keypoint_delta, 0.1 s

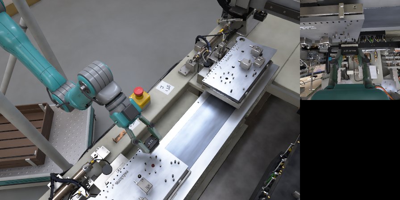R -38 609 288, 59 63 -51, 66 0 75, 41. Camera 834, -5 81 58, 100 6 0

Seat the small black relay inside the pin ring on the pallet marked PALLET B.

R495494474506501509493501495
